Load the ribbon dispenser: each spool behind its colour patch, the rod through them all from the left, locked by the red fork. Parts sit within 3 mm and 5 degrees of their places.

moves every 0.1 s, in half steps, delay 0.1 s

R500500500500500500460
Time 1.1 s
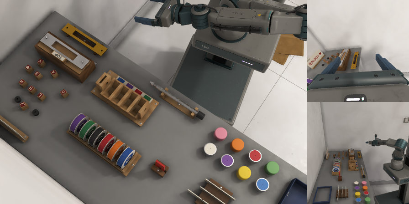C567 R491785465413533537543514589110e625744423

R496504488502496498460
R492510471503488495460
R484518446505478491464
R480526426506470487500
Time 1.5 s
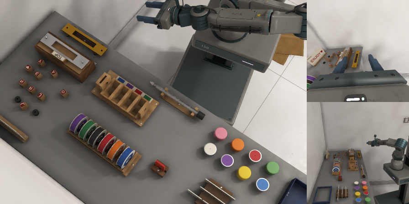C567 R489787460411535531536511592038e624742424

R478530412508466485500
R477532408508464485500
R477532406508464485500
R477532406508464483500
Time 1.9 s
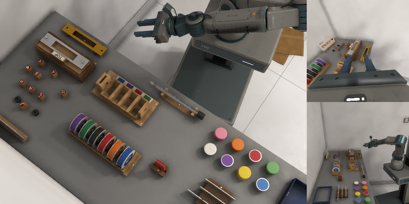C567 R484793442411543512514503599038e618735429

R479532406508462483500
R479532408508462485500
R479532408508462485500
R479532408508464485500
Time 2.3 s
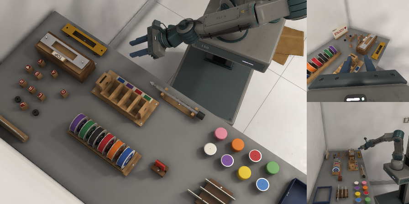C567 R479800423415553492489497599038e607727433

R479532410508464483500
R481534410508462483500
R482530418506466485500
R486524429504470487500
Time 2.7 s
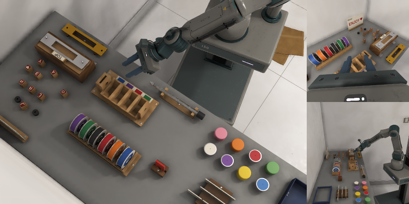C567 R475806405426562475465495593038e588720441

R489522439505474489500
R491520449505478489500
R492516457505482491500
R492512461503484494500
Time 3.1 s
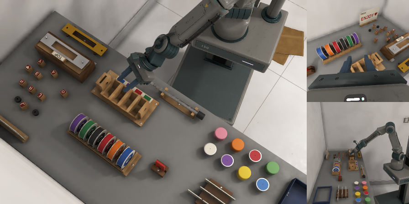C567 R472810395435568467450494587038e572717449

R495512462503484494500
R495514464503484494500
R493514463503484492500
R494520454503482492500
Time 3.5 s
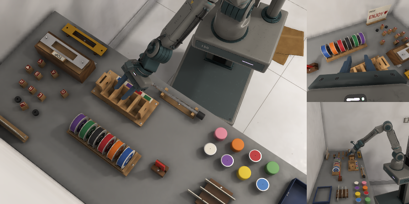C567 R471812387441572462441494581038e558717455

R493520449503480490500
R492522443505476489500
R489522435506472487500
R488526427506470487500
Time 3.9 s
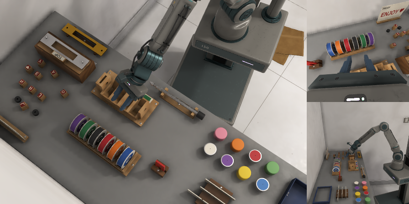C567 R468816376453577457429496570038e541723460

R489522437504474487500
R496514454501480492500
R499504478499488496500
R501502492
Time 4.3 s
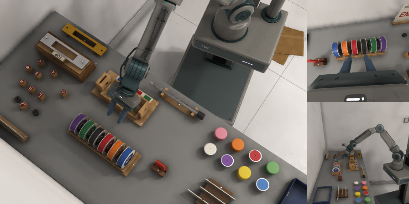C567 R466820367465580452420500560038e527732462

hold
hold
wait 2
R496512484
R491526467500498500500
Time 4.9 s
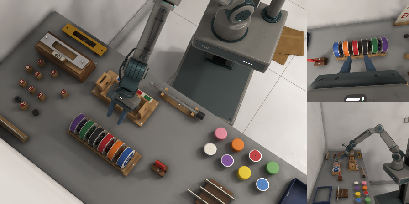C567 R466820366465580452419500559038e526733461

R487538453
R485538454500498500500
R485538462
R483540468
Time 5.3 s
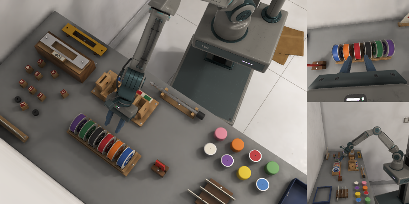C567 R464827358466580452419500558038e521741454

R482542472
R482542474
R484540476
R487534480
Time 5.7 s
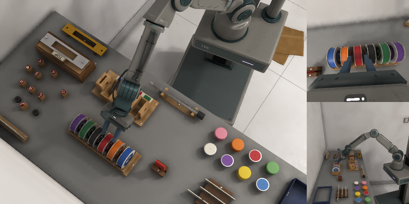C567 R460835352466580452419500558038e517748448

R490520489
hold
hold
R500498500500500500462
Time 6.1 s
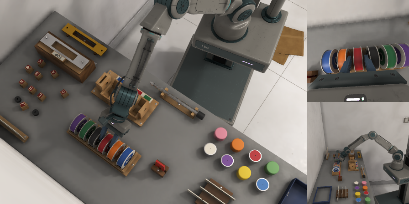C567 R458839350466580451419500558038e516750446

R500500500
hold
hold
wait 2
R505476505
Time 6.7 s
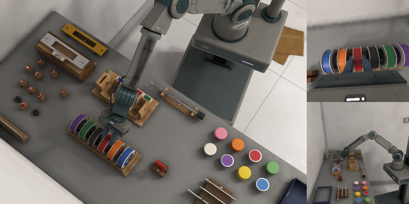C567 R458839350466580451419500558025e516750447

R510454517
R524434543
R538436569502498500500
R539448593504498497500
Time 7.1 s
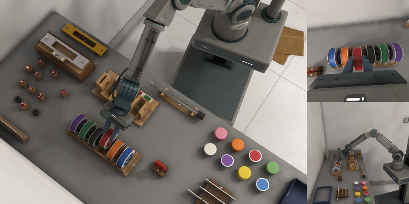C567 R463828358465580452418500558025e521740454

R535466608e525440591
R528486615504500497500e521452594
R529498617e519460592
R534514612e523466580
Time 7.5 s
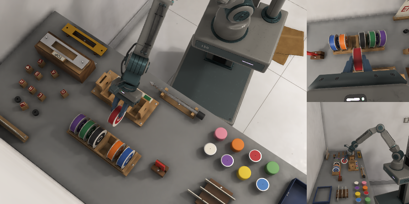C567 R470824380466582453418500558025e527730472

R539524604502500498500e527470565
R537528580e523480545
R530522552
R516514526502500498500
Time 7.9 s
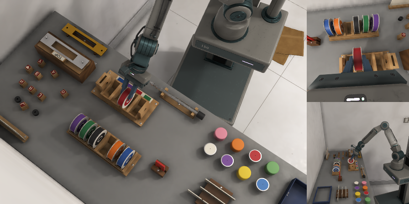C567 R477828396467582453418500558025e532725482

hold
R500502502
hold
R500500500
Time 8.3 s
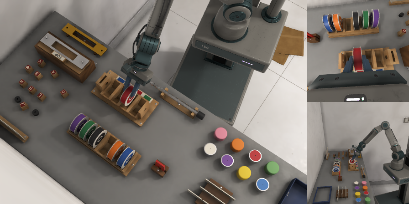C567 R478829397468583454418500558025e532725482

R500506500
R498522500
R498534502500498502500
R498538500
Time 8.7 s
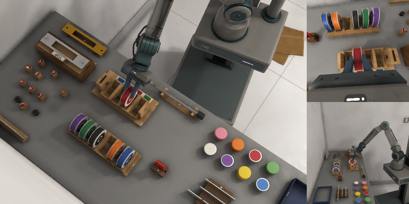C567 R478833398468583454418500558025e531725479

R500534500
R500526500
R500518502
hold
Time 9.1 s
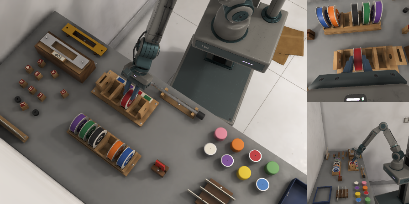C567 R478838397467582454418500557025e532726474

R500508502502500500512
hold
R500504498
hold
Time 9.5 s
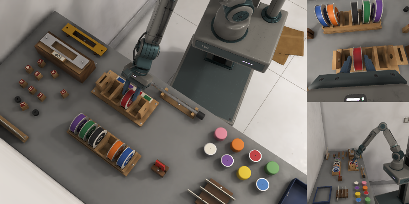C567 R478839398468583454418499557037e532726473

hold
hold
R500478498
R499456490
R490450461498500500500
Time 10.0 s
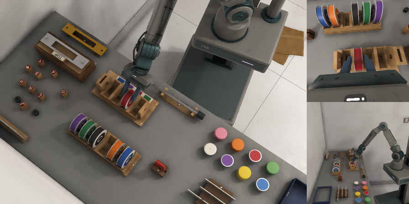C567 R478835397467583454418499557037e531726477

R481462426
R476480398498500500500
R475492390
R476498388
